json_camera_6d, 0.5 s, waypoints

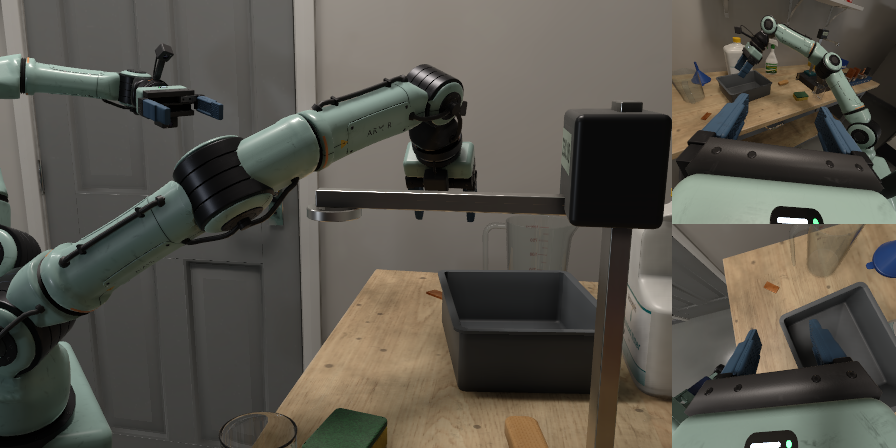R 169 -23 1004, 20 65 74, 95 5 -31, 68. L -254 -196 1143, 66 33 -68, -75 18 -64, 94. Camera 401, -1 -98 -21
{"right": {"position": [0.169, -0.023, 1.004], "rotation": [0.234, -0.762, 0.603, 0.950, 0.049, -0.307], "gripper": 0.068}, "left": {"position": [-0.254, -0.196, 1.143], "rotation": [0.089, -0.926, -0.367, -0.748, 0.181, -0.639], "gripper": 0.094}}

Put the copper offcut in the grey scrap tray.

{"right": {"position": [0.174, -0.011, 1.121], "rotation": [0.440, -0.761, 0.477, 0.810, 0.106, -0.577], "gripper": 0.072}, "left": {"position": [-0.254, -0.196, 1.143], "rotation": [0.089, -0.926, -0.367, -0.748, 0.182, -0.638], "gripper": 0.094}}
